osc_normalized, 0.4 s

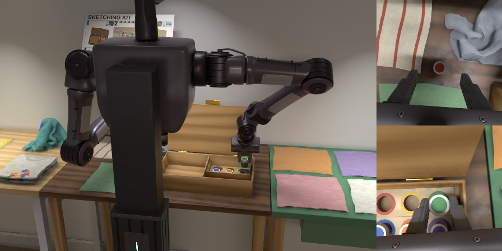R 350 -311 79, 44 1 -90, 3 -100 0, 29. L 421 175 138, 31 0 -95, 0 -100 0, 64. Base. Camera -1165 -345 814, 92 16 -36, 17 -99 -1

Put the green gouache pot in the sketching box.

[0.017, 0.007, -0.080, 0.006, -0.004, -0.035, 0.55, 0.000, 0.000, 0.000, 0.000, 0.000, 0.000, -0.16, 0.000, 0.000, 0.000]
